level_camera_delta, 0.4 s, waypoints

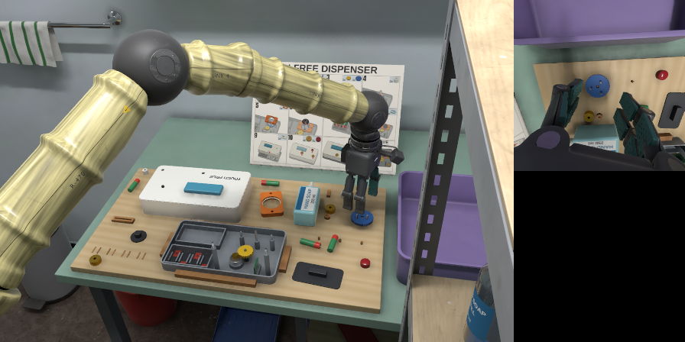R 186 767 912, -1 100 0, -55 -1 -84, 64. Base. Camera 866, -5 59 80, 100 8 0

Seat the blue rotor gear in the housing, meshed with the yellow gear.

R507555501501503498500 B500500500
